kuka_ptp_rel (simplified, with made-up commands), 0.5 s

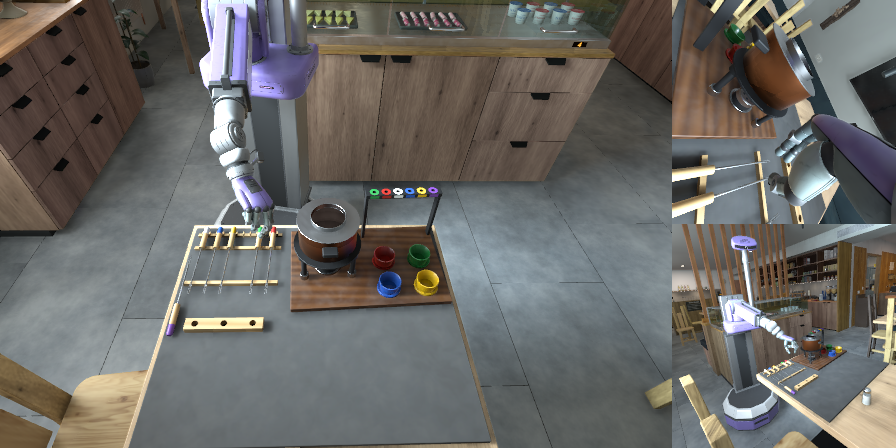R joints -16 74 13 31 -34 -67, 616 222 142, 32 -7 -95, 52 85 12, 23, tips 15 28 122, 24 67 123, 7 66 123, -9 32 78, -18 32 70. Torso joints 697. Base. Camera 1221 511 841, -68 -11 -72, -18 98 3

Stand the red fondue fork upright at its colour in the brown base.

PTP_REL {A1 1.80, A2 -2.14, A3 -3.6, A4 10.18, A5 -11.87, A6 -25.66}
GRIP(23.0)
